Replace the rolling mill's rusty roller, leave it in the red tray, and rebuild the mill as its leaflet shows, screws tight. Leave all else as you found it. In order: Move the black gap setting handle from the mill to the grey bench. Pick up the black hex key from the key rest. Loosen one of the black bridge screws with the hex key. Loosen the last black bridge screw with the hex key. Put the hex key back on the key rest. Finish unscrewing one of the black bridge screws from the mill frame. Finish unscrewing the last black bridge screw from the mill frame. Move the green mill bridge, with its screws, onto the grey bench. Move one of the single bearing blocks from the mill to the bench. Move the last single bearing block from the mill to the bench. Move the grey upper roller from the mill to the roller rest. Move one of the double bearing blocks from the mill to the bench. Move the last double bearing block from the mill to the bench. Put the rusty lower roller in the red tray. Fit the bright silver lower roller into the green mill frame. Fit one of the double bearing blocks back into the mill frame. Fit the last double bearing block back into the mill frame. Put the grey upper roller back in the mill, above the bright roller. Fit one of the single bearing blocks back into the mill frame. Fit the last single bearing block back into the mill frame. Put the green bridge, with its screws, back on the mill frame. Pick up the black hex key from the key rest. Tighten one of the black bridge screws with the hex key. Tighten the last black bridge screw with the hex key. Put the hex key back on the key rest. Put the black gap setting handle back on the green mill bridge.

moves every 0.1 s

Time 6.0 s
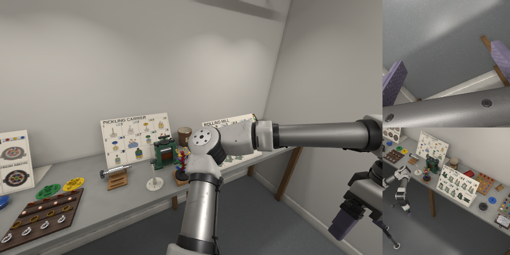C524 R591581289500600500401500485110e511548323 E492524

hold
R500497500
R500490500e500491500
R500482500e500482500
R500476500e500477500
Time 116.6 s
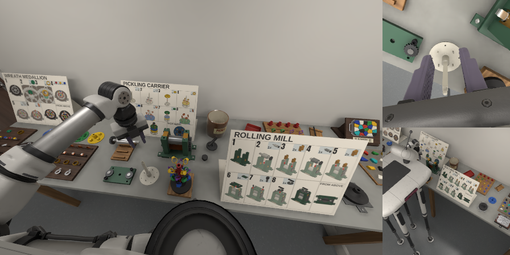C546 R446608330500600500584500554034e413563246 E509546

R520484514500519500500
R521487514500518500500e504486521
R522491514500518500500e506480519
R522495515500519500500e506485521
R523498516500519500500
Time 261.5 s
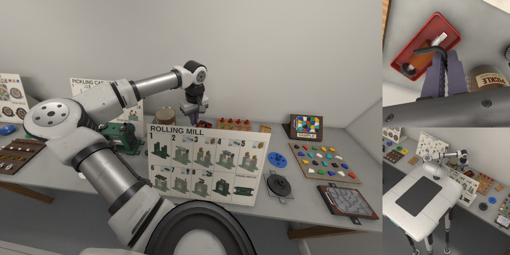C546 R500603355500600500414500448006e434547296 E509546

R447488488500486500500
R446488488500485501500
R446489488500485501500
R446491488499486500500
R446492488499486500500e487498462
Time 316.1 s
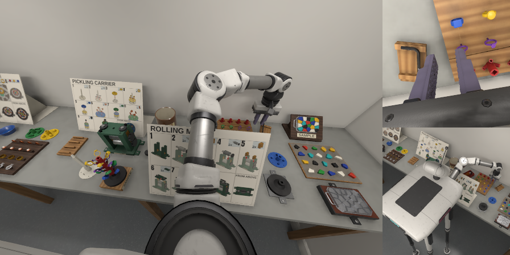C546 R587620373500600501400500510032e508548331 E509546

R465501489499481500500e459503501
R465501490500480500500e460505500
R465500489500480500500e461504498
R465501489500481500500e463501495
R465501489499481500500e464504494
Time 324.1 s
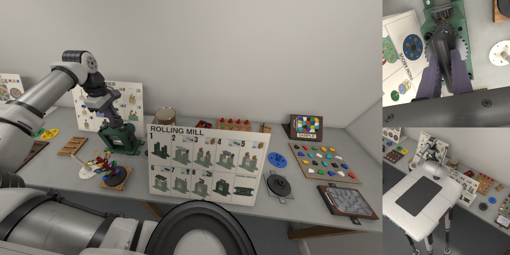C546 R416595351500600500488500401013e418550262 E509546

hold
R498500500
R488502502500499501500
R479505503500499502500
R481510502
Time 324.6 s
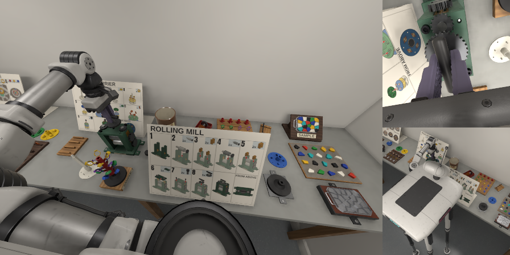C546 R413595352499600500489500401013e418551263 E509546

R490514501
R497513500
R499510500
R499506500
R500502500
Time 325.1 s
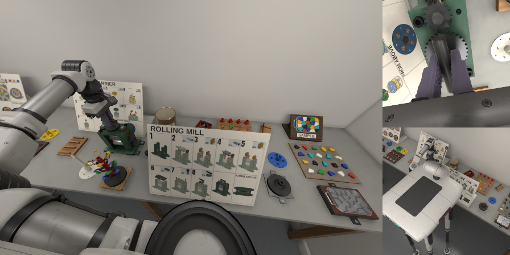C546 R409602352498600500489500401013e417554263 E509546

hold
hold
R500503500
R500507500
hold
hold
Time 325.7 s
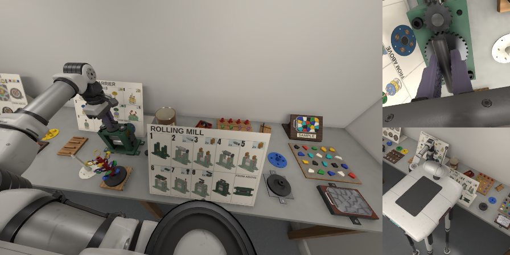C546 R409603352498600500489500401013e417555263 E509546

R500502500500500500527
hold
hold
hold
hold
hold
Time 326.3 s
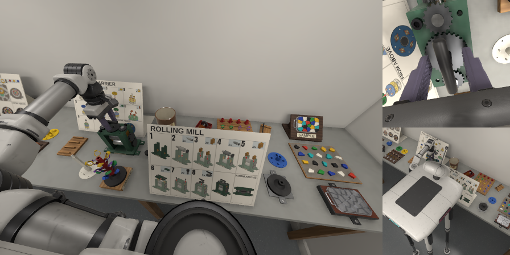C546 R409604352498600500489500401040e417555262 E509546

R500498500
R501489500
R501479499
R502470497
R503466494
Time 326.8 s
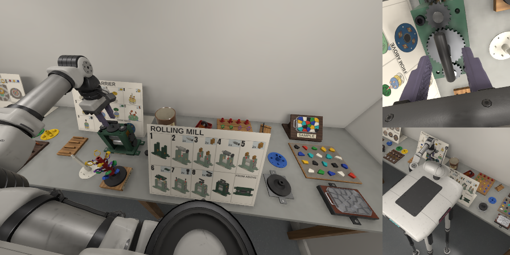C546 R409596352498600500489500401040e418551262 E509546

R507465485
R511466477
R514468473
R514471474e502489479
R511476479e501495485
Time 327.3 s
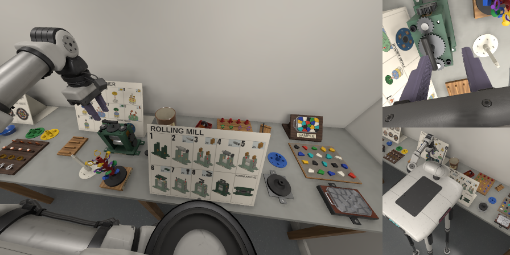C546 R415579341498600501489501401040e420543253 E509546

R508483484e499501491
R504491492e499502496
Re499502500
R500500500
hold
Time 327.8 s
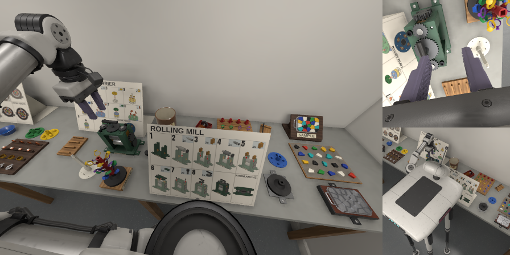C546 R417574337498600500489500401040e419543250 E509546

hold
hold
hold
hold
hold
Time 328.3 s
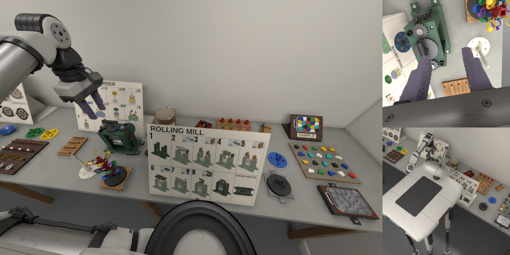C546 R417574337498600500489500401040e419543251 E509546

hold
hold
hold
hold
hold
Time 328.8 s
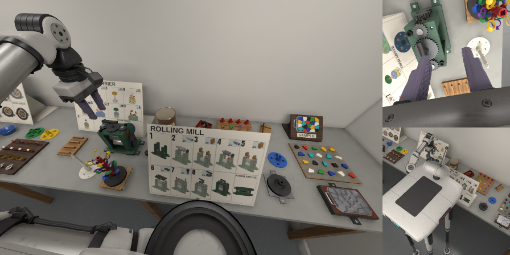C546 R417574337498600500489500401040e419543251 E509546

done
